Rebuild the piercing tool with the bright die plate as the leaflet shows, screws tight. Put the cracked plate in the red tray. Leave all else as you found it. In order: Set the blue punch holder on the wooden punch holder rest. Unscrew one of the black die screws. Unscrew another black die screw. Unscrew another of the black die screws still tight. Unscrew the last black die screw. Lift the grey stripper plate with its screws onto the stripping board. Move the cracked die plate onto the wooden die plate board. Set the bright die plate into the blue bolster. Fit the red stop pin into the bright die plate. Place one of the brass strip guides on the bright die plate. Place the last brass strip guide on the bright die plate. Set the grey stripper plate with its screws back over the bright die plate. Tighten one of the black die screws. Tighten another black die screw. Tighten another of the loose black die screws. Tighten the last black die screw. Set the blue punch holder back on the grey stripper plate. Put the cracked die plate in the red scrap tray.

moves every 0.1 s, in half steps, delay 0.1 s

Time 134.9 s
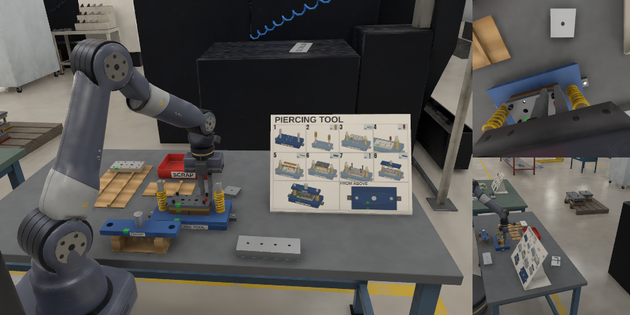C526 R473647491501600500599499488016e430537439

R508498461
R490498470
R475498494
R477500521
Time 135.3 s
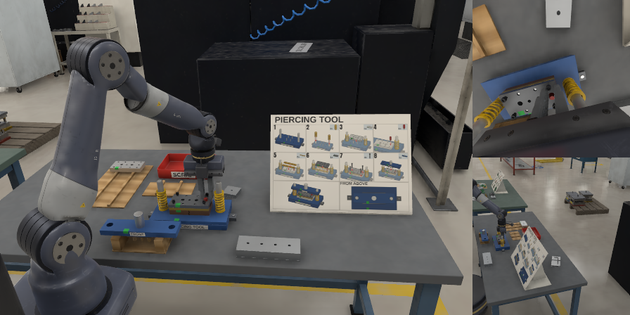C526 R470647486501600500599499488016e428535436

R492500537
R510500528
R524500504
R522498477
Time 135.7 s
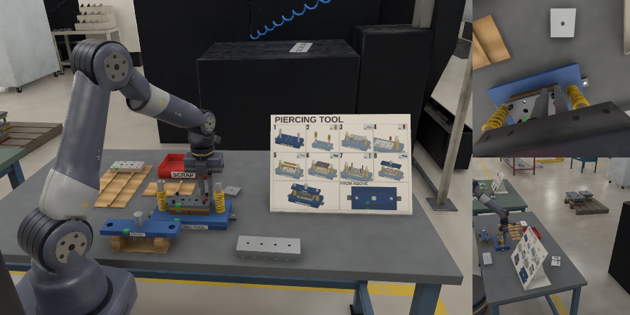C526 R472647491501600500599499488015e429537439

R508498463
R490498472
R475498492
R477500521
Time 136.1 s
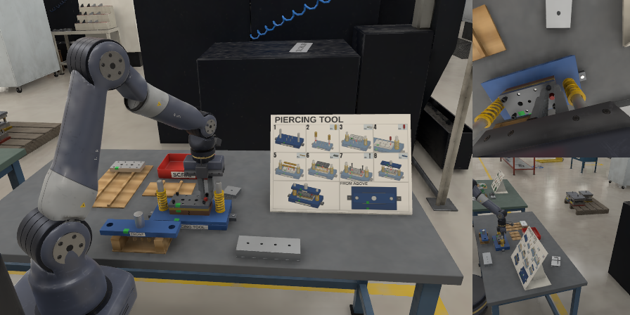C526 R470647486501600500599499488016e428535436

R490500537500500500504
R502500529
R513500508
hold
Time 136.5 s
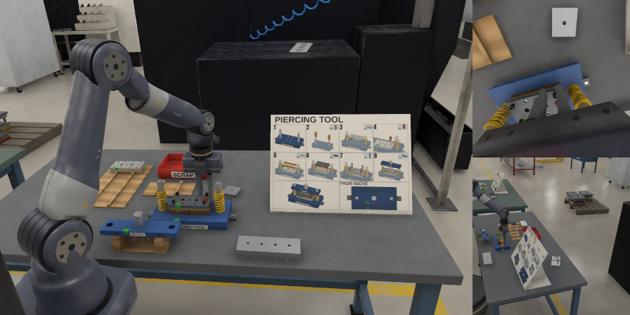C526 R471647492501600500599499489020e430537439

R504498499
hold
hold
R500476498
R499458494
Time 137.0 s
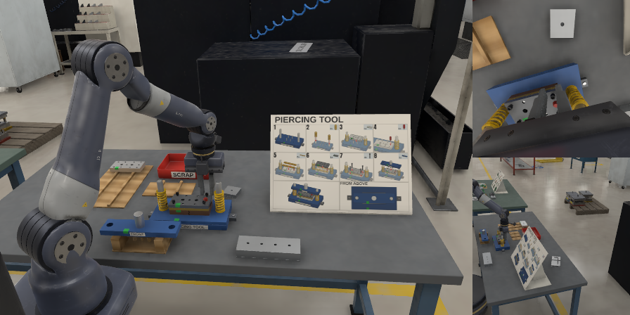C526 R472646491500600500599499489020e429537439

R497464477
R494486457
R493504440
R493518436
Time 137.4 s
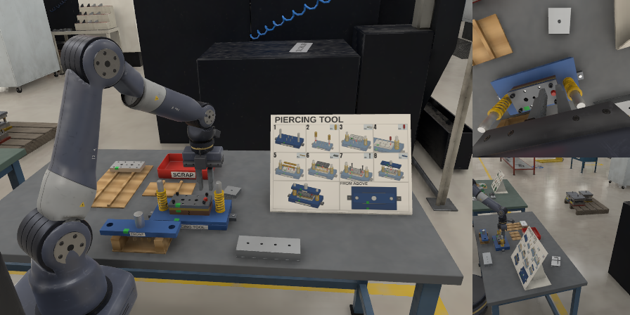C526 R471641485501600500599499489020e426533432

R496528457
R499530482
R499520496
R500506500
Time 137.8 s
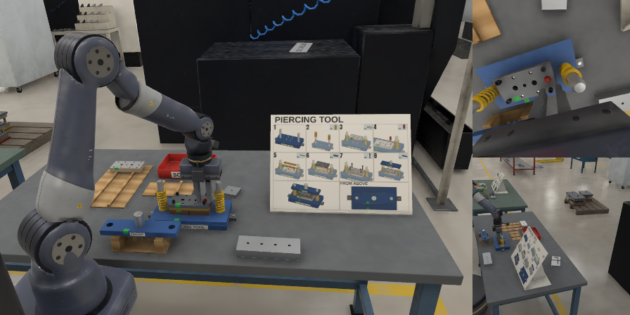C526 R470646478500600500599500488020e427533431

hold
R500500500500500500494
hold
hold
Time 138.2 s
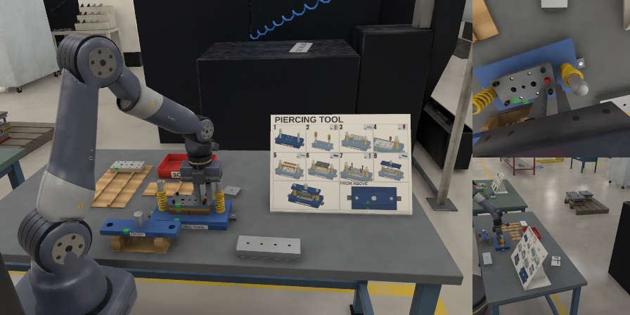C526 R470647478501600500599499488014e427533431

hold
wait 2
R488498510
R485498520
R506500513
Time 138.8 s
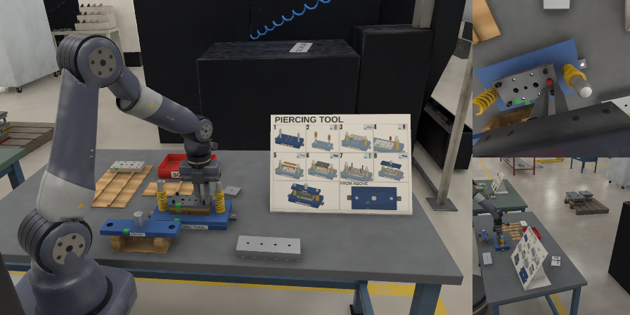C526 R470647479501600500599499489016e427533432

R523500497
R522500477
R508498463
R490498470
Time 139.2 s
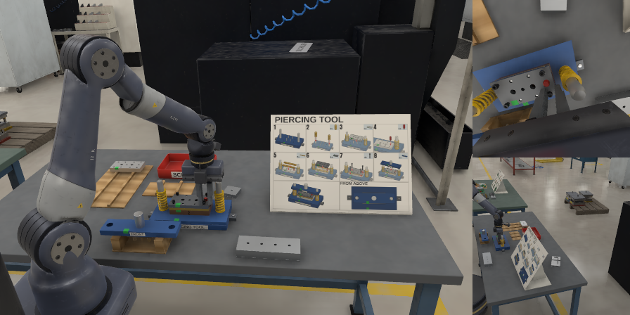C526 R471647478500600500599500489017e428534432

R477498493
R477500521
R492500537
R510500528
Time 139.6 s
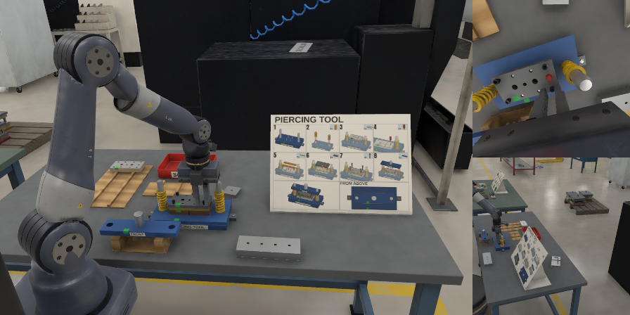C526 R469647479501600500599499488016e426533432

R524500504
R522500477
R508498461
R490498470
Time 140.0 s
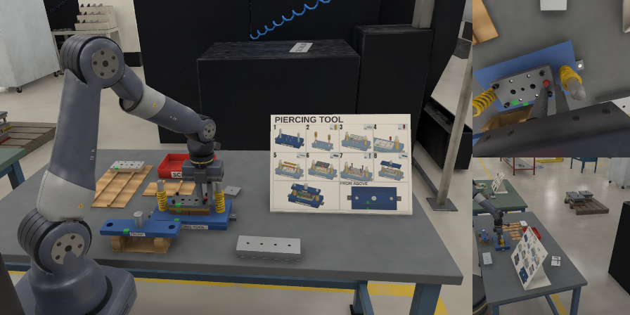C526 R471647476500600500599500489016e428533431

R477498495
R477500521
R492500537
R510500528
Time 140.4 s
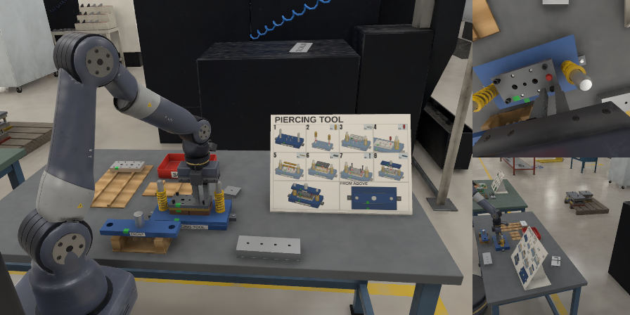C526 R470647479501600500599499488016e426533432

R524500504
R522500477
R508498463
R490498470
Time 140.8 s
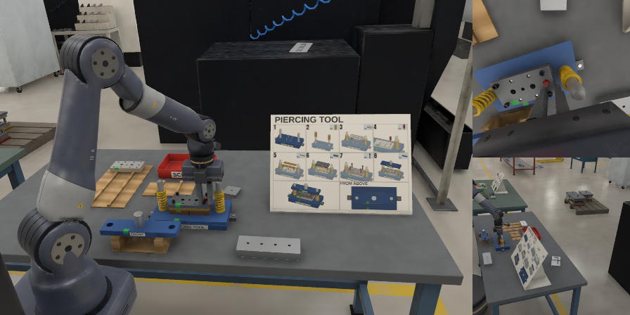C526 R471647477500600500599500489016e428533431

R477498493
R477500521
R492500537
R510500528
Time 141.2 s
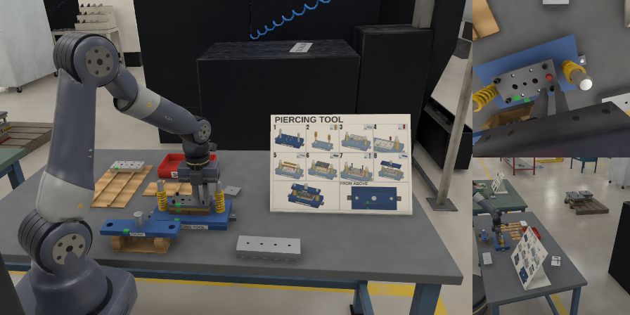C526 R470647479501600500599499488016e426533432

R524500504
R524500477
R508500463
R490500472
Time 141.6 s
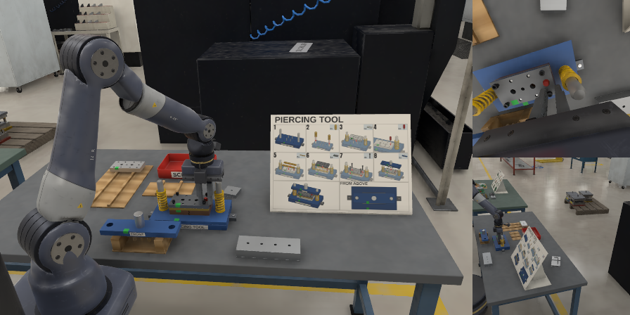C526 R471647477500600500599500489016e428533431

R477500493
R477500521
R490498537500500500505
R502500529
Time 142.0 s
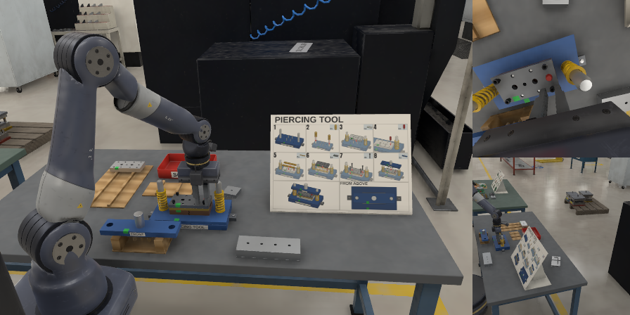C526 R469647479501600500599499488021e426533432

R513500508
R512500500
R504498499
hold
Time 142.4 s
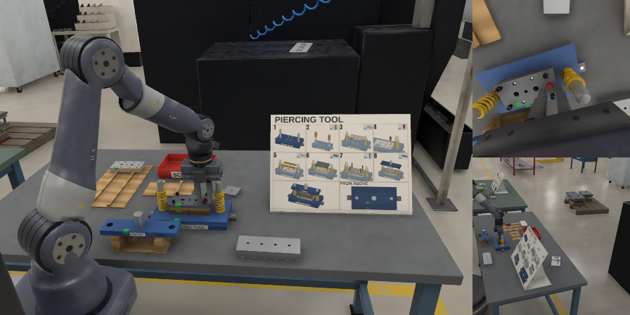C526 R471647480500600500599500489020e428534433

hold
R500484500
R498472500500494500500
R496476501500480500500
R492490503500466500500
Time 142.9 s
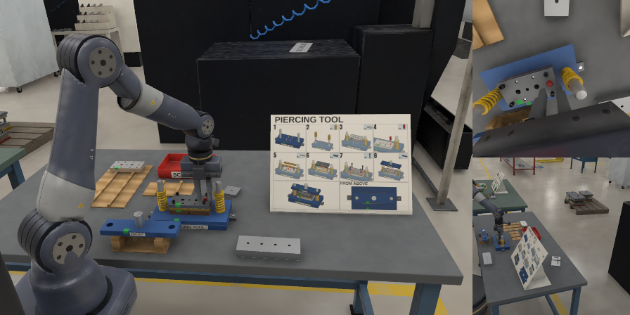C526 R470644481500600500600500490020e426533431

R487494504500454500500
R485496504500446500540
R485496504500442500540
R487496504500442500540
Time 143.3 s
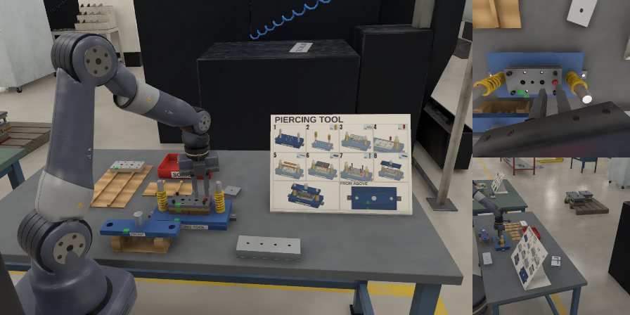C526 R468642482501600500596499528024e424532431

R487496504500442500540
R485496504500442500539
R485494504500444500500
R485494504500444500500
